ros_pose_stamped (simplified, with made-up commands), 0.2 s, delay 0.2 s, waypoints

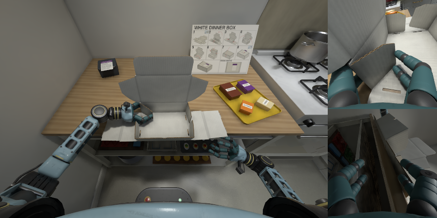R 349 -256 804, 41 90 14, 10 -19 98, 71, tips 19 -44 131, 19 43 131, -19 43 131, -19 -43 131. L 494 79 876, 27 -92 -29, -96 -21 -21, 46, tips 19 31 131, 19 -31 131, -19 -31 131, -19 31 131. Base. Head 0 52. Camera 125 -1 1373, 62 0 -79, 0 -100 0
right_pose: {position: {x: 0.3489, y: -0.2560, z: 0.8040}, orientation: {x: 0.193, y: 0.628, z: 0.748, w: 0.094}}
right_gripper: {position: 0.0707}
right_thumb: {thumb_x: 0.0188, thumb_y: -0.0438, thumb_z: 0.1313}
right_index: {index_x: 0.0186, index_y: 0.0431, index_z: 0.1311}
right_middle: {middle_x: -0.0186, middle_y: 0.0426, middle_z: 0.1309}
right_ring: {ring_x: -0.0186, ring_y: -0.0430, ring_z: 0.1311}
left_pose: {position: {x: 0.4943, y: 0.0788, z: 0.8757}, orientation: {x: 0.586, y: -0.548, z: 0.514, w: 0.305}}
left_gripper: {position: 0.0457}
left_thumb: {thumb_x: 0.0186, thumb_y: 0.0312, thumb_z: 0.1313}
left_index: {index_x: 0.0186, index_y: -0.0307, index_z: 0.1312}
left_middle: {middle_x: -0.0186, middle_y: -0.0308, middle_z: 0.1310}
left_ring: {ring_x: -0.0186, ring_y: 0.0307, ring_z: 0.1311}
base: {forward: 0.0000, left: 0.0000, turn_left: 0.000}
head: {pan: -0.002, tilt: 0.908}

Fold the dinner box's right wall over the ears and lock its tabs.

right_pose: {position: {x: 0.3389, y: -0.2360, z: 0.8840}, orientation: {x: 0.210, y: 0.635, z: 0.743, w: 0.024}}
right_gripper: {position: 0.0837}
right_thumb: {thumb_x: 0.0188, thumb_y: -0.0499, thumb_z: 0.1313}
right_index: {index_x: 0.0186, index_y: 0.0504, index_z: 0.1311}
right_middle: {middle_x: -0.0186, middle_y: 0.0522, middle_z: 0.1310}
right_ring: {ring_x: -0.0186, ring_y: -0.0504, ring_z: 0.1311}
left_pose: {position: {x: 0.4943, y: 0.0790, z: 0.8716}, orientation: {x: 0.585, y: -0.550, z: 0.514, w: 0.301}}
left_gripper: {position: 0.0431}
left_thumb: {thumb_x: 0.0184, thumb_y: 0.0305, thumb_z: 0.1312}
left_index: {index_x: 0.0186, index_y: -0.0287, index_z: 0.1302}
left_middle: {middle_x: -0.0186, middle_y: -0.0306, middle_z: 0.1318}
left_ring: {ring_x: -0.0186, ring_y: 0.0317, ring_z: 0.1314}
base: {forward: -0.0001, left: 0.0002, turn_left: 0.000}
head: {pan: -0.019, tilt: 0.910}
